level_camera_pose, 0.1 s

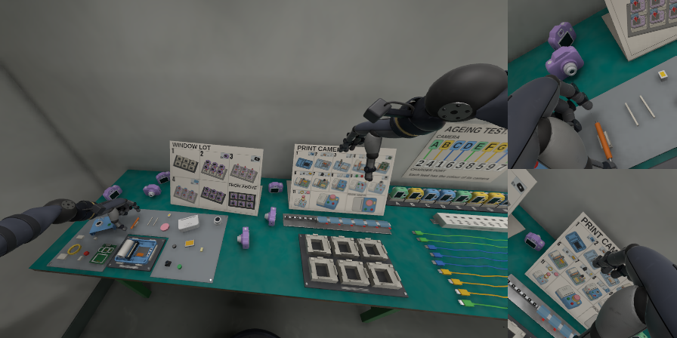R 261 268 347, 0 100 0, -11 0 99, 96, tips 15 -12 123, 21 106 124, 4 106 125, -13 107 122, -28 104 102. L -505 607 398, 23 97 -2, -9 0 -100, 48, tips 15 -4 124, 15 -90 125, 7 -43 74, -10 -40 66, -21 -39 59. Base. Camera 655, 0 65 76, 100 0 0
R565567337500600500489500599096t500500500i500500500m500500500r500500500l500500500 L374652349523597498491500400048t500500500i500500500m500500500r500500500l500500500 B500500500

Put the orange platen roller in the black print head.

L374653349523597498491500400048
